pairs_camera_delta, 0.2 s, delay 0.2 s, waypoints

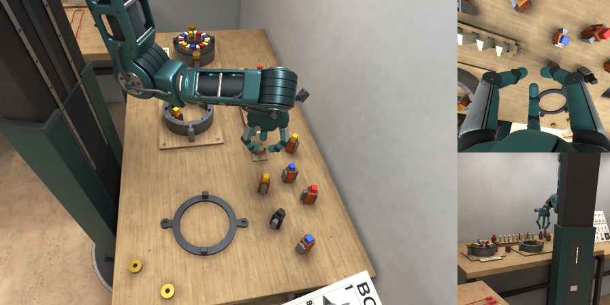R 87 -23 718, 1 60 80, -5 80 -60, 27, tips 0 -22 152, 19 11 153, -19 11 152. Base. Camera 665, 5 -62 -78

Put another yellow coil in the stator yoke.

position x=+6 y=-4 z=+3 thumb thumb_x=+0 thumb_y=+1 thumb_z=-1 index index_x=-1 index_y=+0 index_z=-1 middle middle_x=+0 middle_y=+0 middle_z=+0 | base forward=+1 left=+0 turn_left=+0.0
